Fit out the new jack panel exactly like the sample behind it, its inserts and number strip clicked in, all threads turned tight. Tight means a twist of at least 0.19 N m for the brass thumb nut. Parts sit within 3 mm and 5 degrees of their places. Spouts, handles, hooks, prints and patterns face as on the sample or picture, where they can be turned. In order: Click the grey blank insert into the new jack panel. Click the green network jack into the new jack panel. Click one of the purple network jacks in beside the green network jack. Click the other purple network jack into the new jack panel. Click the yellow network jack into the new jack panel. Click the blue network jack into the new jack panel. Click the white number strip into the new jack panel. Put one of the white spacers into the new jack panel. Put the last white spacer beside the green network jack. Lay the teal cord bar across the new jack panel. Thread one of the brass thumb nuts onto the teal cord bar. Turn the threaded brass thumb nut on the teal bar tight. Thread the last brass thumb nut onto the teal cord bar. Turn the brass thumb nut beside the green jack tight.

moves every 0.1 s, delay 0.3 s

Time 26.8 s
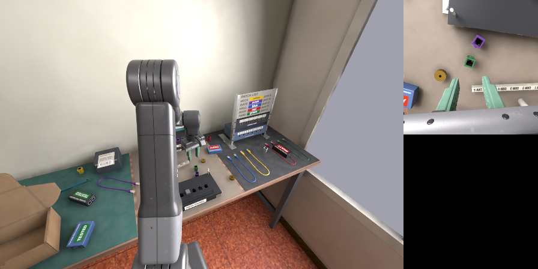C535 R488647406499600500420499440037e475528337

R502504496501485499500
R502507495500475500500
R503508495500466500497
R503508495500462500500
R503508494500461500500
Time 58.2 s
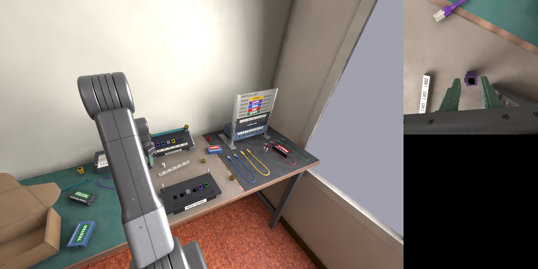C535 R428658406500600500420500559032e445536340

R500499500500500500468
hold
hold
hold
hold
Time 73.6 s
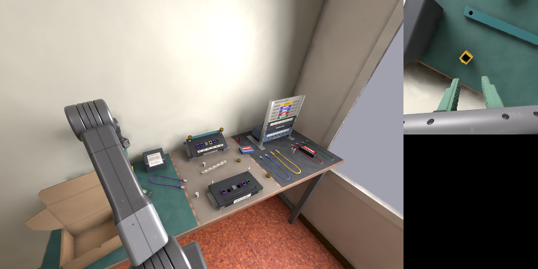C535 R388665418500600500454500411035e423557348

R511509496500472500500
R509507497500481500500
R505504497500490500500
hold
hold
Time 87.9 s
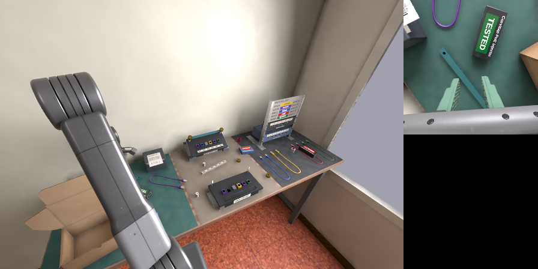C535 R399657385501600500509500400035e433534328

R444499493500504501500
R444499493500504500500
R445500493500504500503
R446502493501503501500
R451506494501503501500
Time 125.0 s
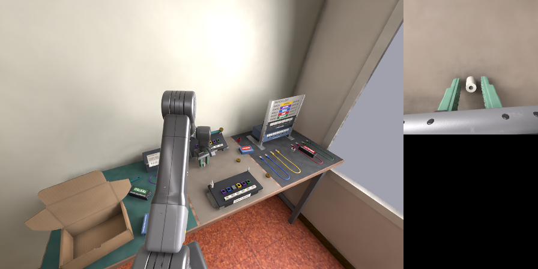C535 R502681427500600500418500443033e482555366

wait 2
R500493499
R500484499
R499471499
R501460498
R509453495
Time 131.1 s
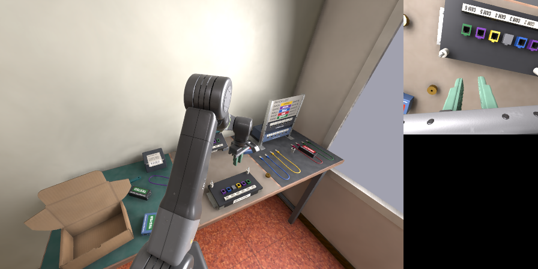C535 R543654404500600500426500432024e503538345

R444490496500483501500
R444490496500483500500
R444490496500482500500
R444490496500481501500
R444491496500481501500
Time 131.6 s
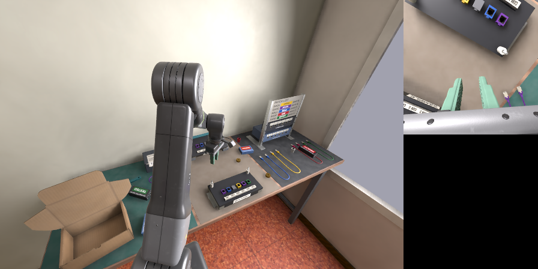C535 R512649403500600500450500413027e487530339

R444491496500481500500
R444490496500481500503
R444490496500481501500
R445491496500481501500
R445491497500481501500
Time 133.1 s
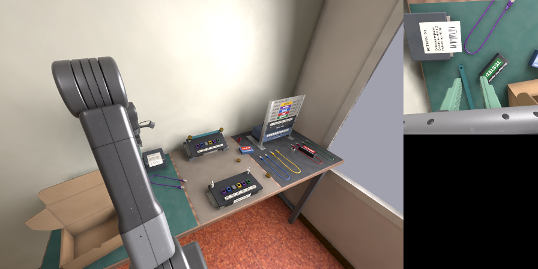C535 R420634398500600500548500412030e449526325

R483496498500497501500
R493498499
hold
hold
hold
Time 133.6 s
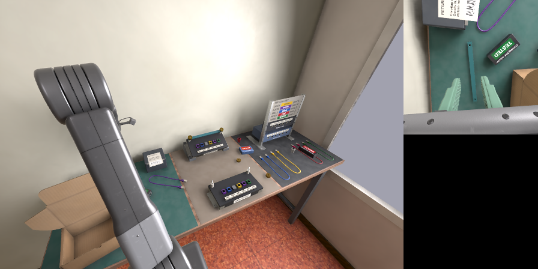C535 R402631397500600500558500418033e441529325

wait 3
R501500500
R502500500
hold
R501499499
hold
R500500499
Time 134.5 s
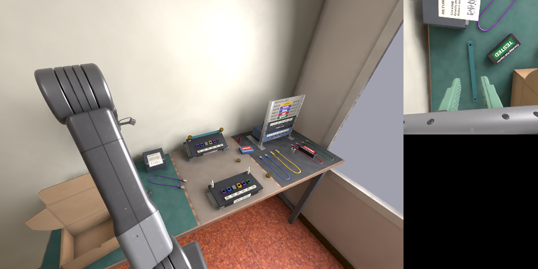C535 R402632397500600500557500418033e440529325

R499504498
R497510496
R493521493
R488531490
R485540488
R484545486
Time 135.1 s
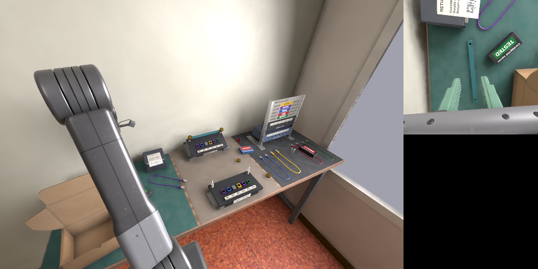C535 R401635396500600500557500418033e439529325

R483547486
R483546486
R485542488
R489535490
R495525494
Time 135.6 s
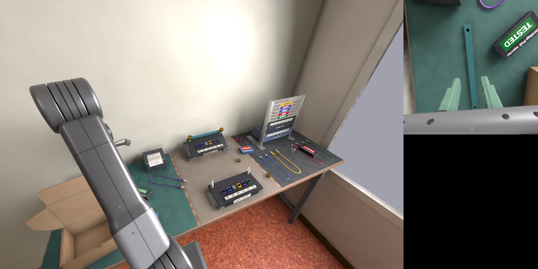C535 R392659389500600500557500418033e429537330

R499515498
R501506500
hold
R501499499
hold
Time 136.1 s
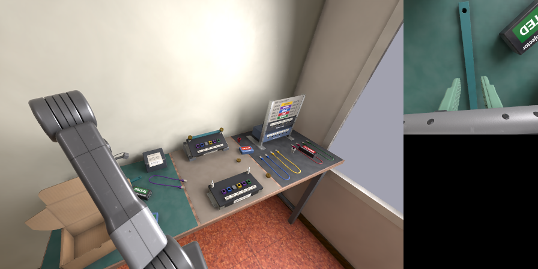C535 R388674386500600500557500418033e420545333

R501500500
R501503500
R501507499
R501512499
R501516500
R501514500
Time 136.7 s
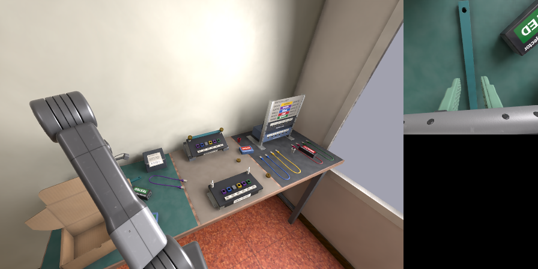C535 R388675386500600500557500418033e420546334

R501510499
R501504499
hold
R501499500500500500467
hold
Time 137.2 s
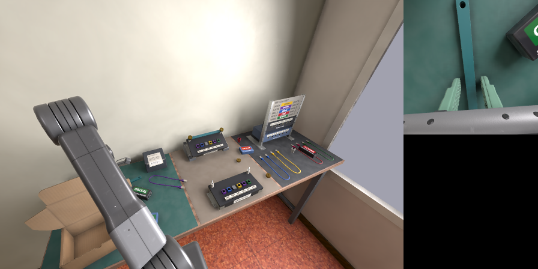C535 R388682386500600500557500418033e417550336

hold
hold
hold
hold
hold
hold
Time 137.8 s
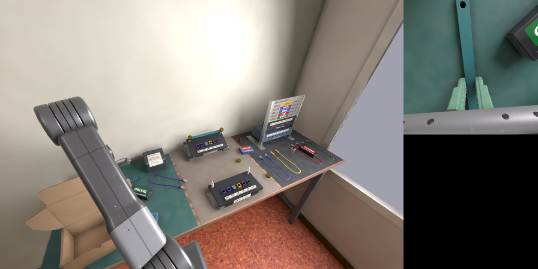C535 R388682386500600500557500418015e417551337

R501493499
R501485499
R500472499
R502460500
R510453500
R521453500
R537467501500501500500
R550484502
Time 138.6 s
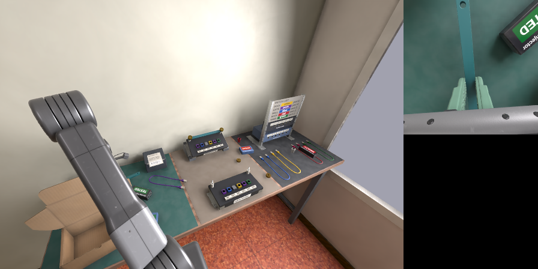C535 R388671386500600500557500418015e421544332

R556494503500502500500
R557498502
R557499502500502499500
R556499502500502499500
R556500502500502499500
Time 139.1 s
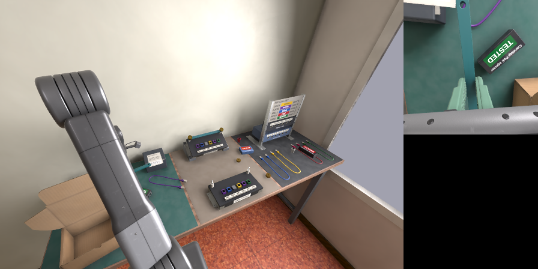C535 R409657387499600500556501417015e437532328

R556499502500502500500
R556499502500503500500
R557499502
R556499502500502499500
R556499502500503499500
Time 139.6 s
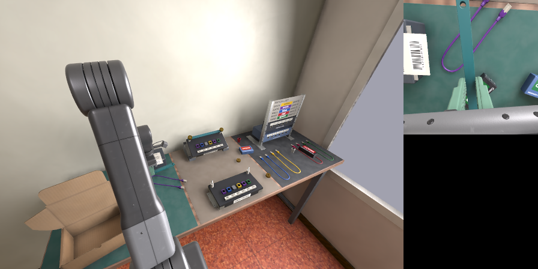C535 R440657389499600500553500415015e452528330

R556499501500503499500
R556499501500503500500
R556499502
R556500502501502499500
R556500502501503499500
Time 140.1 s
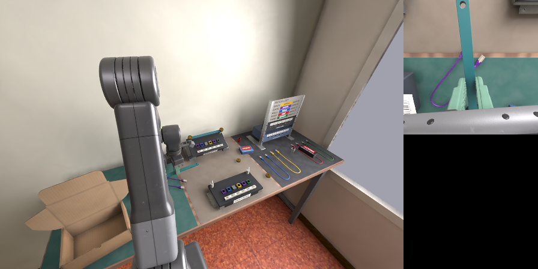C535 R470657390500600500548500412015e466526332

R555499502500503499500
R555499502
R556499502500501499500
R556499502500502499500
R554499502500502500500
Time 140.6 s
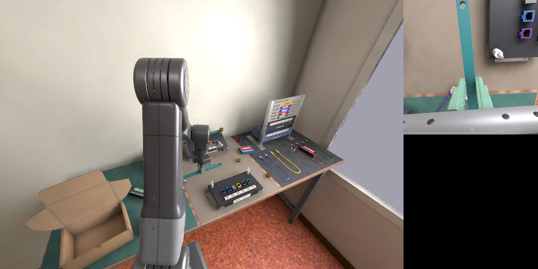C535 R501657392499600500544500410015e481527336

R549500502
R541502501500501499500
R524506500
R508509499
R500506499
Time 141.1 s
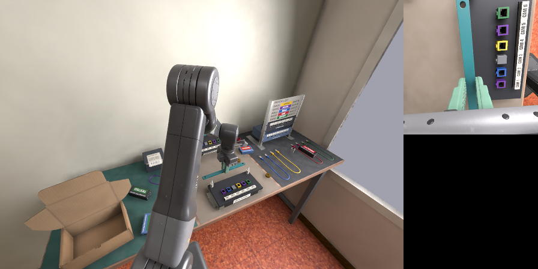C535 R531657394499600500542500409015e496532340

hold
R499499499
hold
hold
hold
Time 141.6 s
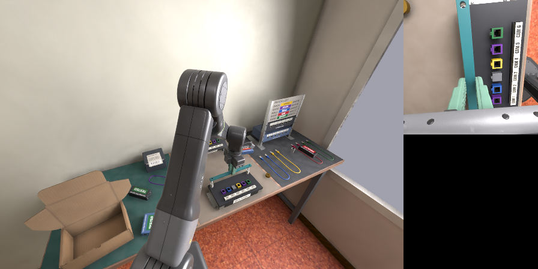C535 R538660394500600500541500409015e500535342

R499499499
R498499499
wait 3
R499502499
R499505499
R499506499
R500505499
hold
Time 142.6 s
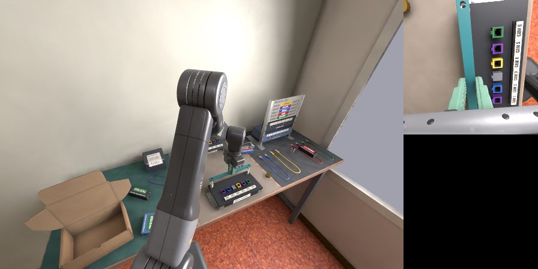C535 R537661394500600500541500409015e500535342

hold
hold
R499503499
R499508499
R499510499
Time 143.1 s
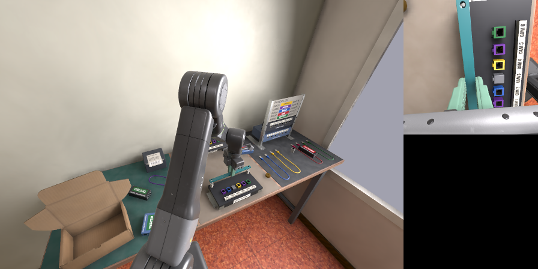C535 R537663394500600500541500409015e501536344

R500508499
R500504499
hold
R499499499
hold
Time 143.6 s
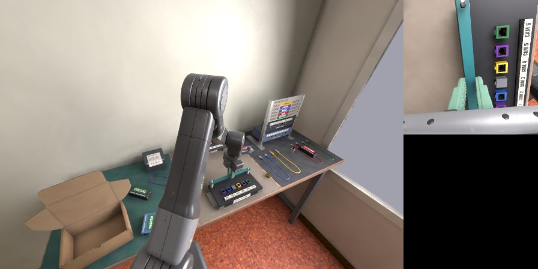C535 R537668394500600500541500409015e501538346

R499499499501500500510
hold
R500499499500500500500
hold
hold
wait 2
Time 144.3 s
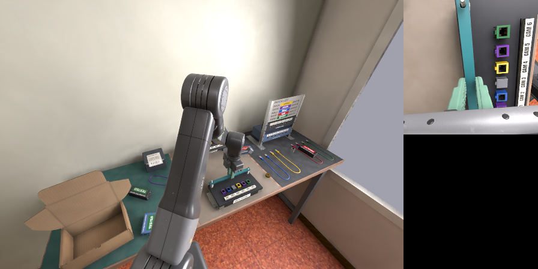C535 R537668394500600500541500409015e502538346

hold
R499492499
R500484500500500500503
R503476508500502500500
R508473520500506500507
R515482536500512500500
R520494548500517500505
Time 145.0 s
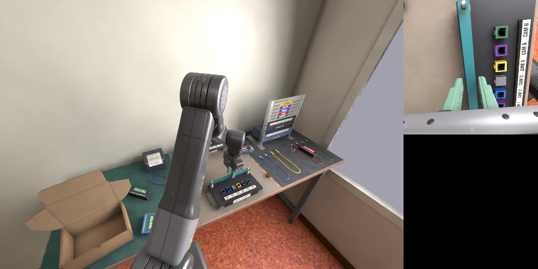C535 R537665394500600500541500409025e501537344

R522500553500521500500
R521500553500522500505
R521501552501521500500
R520505548501518499500
R514518533501511499500
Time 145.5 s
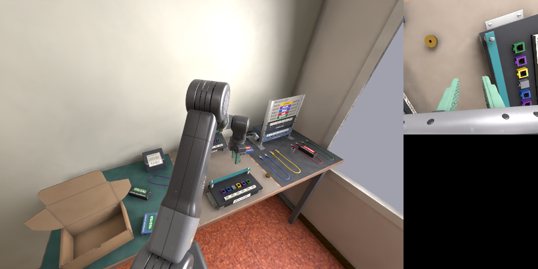C535 R546657415500600500516500401037e504545352

R506529517501504500500
R502527505
R500518500
R499507499
hold
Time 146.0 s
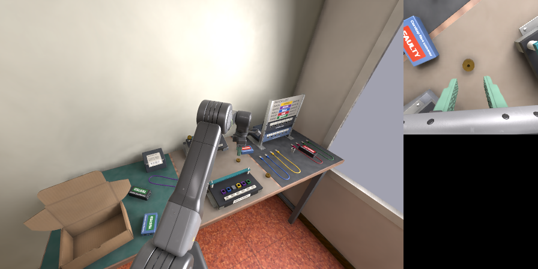C535 R554665437500600500490500401042e510565366

R500499499
hold
R500500499
R501505499500501500500
R503512498
R504518498500502500500
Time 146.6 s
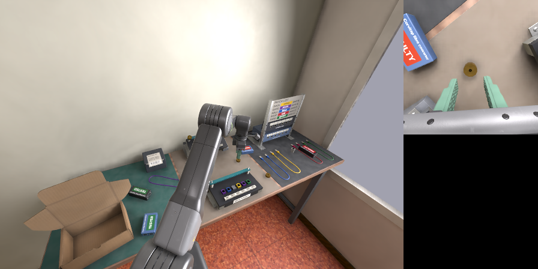C535 R555670437500600500490500400042e511568368

R504521499
R502519499
R501514499
R500507498
hold
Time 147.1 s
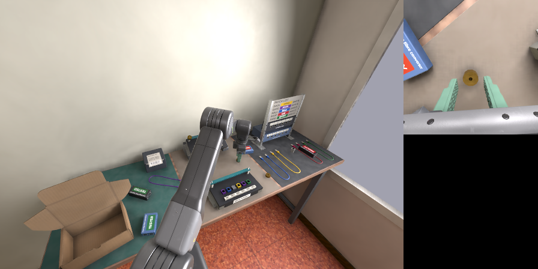C535 R556678437500600500488500401042e512573370

hold
R499498499500501500460
R499499499500501500460
R499499499500500500460
hold
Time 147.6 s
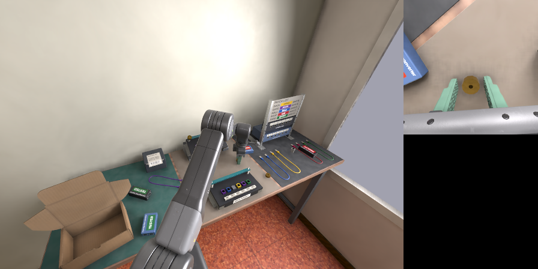C535 R557682437500600500488500401042e513575371

hold
R500499499500500499473
hold
hold
hold
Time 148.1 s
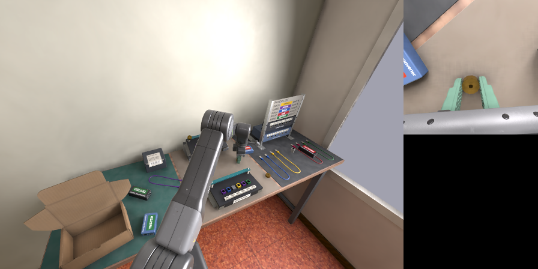C535 R557682437500600500487500401027e513575371

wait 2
R499493498
R499486498
R500473499
R499463498
R495455494
R489454487500497501500
